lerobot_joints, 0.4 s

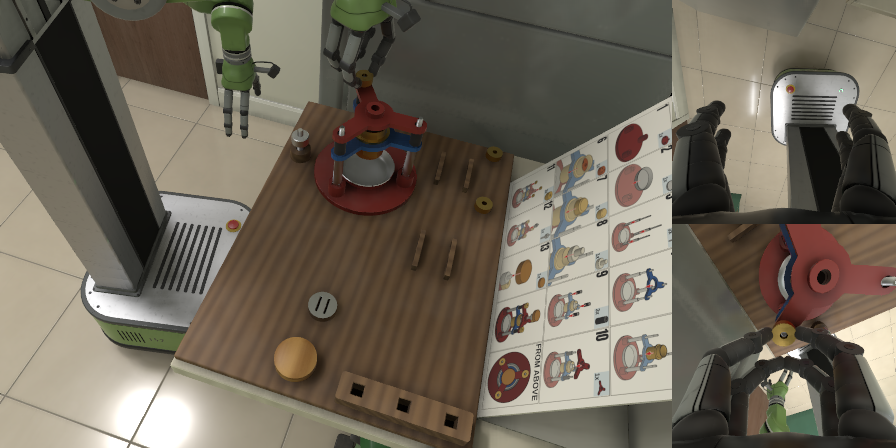R joints -17 -19 81 49 122 145 -95, 469 -76 1031, -1 0 -100, -59 -81 0, 21, tips 18 -18 146, 18 19 146, -18 5 141, -18 -5 141. L joints -16 -31 3 94 158 79 -96, 208 161 696, 0 0 -100, 0 -100 0, 126, tips 18 74 147, 18 -74 147, -18 -74 147, -18 74 147. Torso joints 826. Base. Camera 483 -732 1526, -2 58 -81, 99 11 6
{"right_j1.pos": -17.2, "right_j2.pos": -18.9, "right_j3.pos": 80.6, "right_j4.pos": 49.4, "right_j5.pos": 122.1, "right_j6.pos": 145.3, "right_j7.pos": -94.6, "right_grip.pos": 17, "right_thumb_x.pos": 18.3, "right_thumb_y.pos": -18.3, "right_thumb_z.pos": 145.5, "right_index_x.pos": 18.4, "right_index_y.pos": 18.7, "right_index_z.pos": 145.7, "right_middle_x.pos": -18.4, "right_middle_y.pos": 4.7, "right_middle_z.pos": 140.8, "right_ring_x.pos": -18.4, "right_ring_y.pos": -5.1, "right_ring_z.pos": 140.7, "left_j1.pos": -16.0, "left_j2.pos": -30.7, "left_j3.pos": 2.8, "left_j4.pos": 94.4, "left_j5.pos": 157.8, "left_j6.pos": 78.5, "left_j7.pos": -96.3, "left_grip.pos": 100, "left_thumb_x.pos": 18.4, "left_thumb_y.pos": 74.0, "left_thumb_z.pos": 146.6, "left_index_x.pos": 18.4, "left_index_y.pos": -74.1, "left_index_z.pos": 146.5, "left_middle_x.pos": -18.4, "left_middle_y.pos": -74.0, "left_middle_z.pos": 146.6, "left_ring_x.pos": -18.4, "left_ring_y.pos": 74.1, "left_ring_z.pos": 146.5, "t1.pos": 826.4, "forward.pos": 0.0, "left.pos": 0.0, "turn_left.pos": 0.0}

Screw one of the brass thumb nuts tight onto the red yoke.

{"right_j1.pos": -17.6, "right_j2.pos": -11.4, "right_j3.pos": 70.9, "right_j4.pos": 54.0, "right_j5.pos": 117.7, "right_j6.pos": 150.7, "right_j7.pos": -43.2, "right_grip.pos": 5, "right_thumb_x.pos": 18.4, "right_thumb_y.pos": 10.1, "right_thumb_z.pos": 131.6, "right_index_x.pos": 18.4, "right_index_y.pos": -20.4, "right_index_z.pos": 123.7, "right_middle_x.pos": -18.4, "right_middle_y.pos": -18.6, "right_middle_z.pos": 126.6, "right_ring_x.pos": -18.4, "right_ring_y.pos": 17.5, "right_ring_z.pos": 126.0, "left_j1.pos": -16.0, "left_j2.pos": -30.6, "left_j3.pos": 2.7, "left_j4.pos": 94.2, "left_j5.pos": 157.9, "left_j6.pos": 78.4, "left_j7.pos": -96.2, "left_grip.pos": 100, "left_thumb_x.pos": 18.4, "left_thumb_y.pos": 74.0, "left_thumb_z.pos": 146.6, "left_index_x.pos": 18.4, "left_index_y.pos": -74.1, "left_index_z.pos": 146.5, "left_middle_x.pos": -18.4, "left_middle_y.pos": -74.1, "left_middle_z.pos": 146.5, "left_ring_x.pos": -18.4, "left_ring_y.pos": 74.1, "left_ring_z.pos": 146.5, "t1.pos": 827.0, "forward.pos": 0.0, "left.pos": -0.1, "turn_left.pos": 0.0}
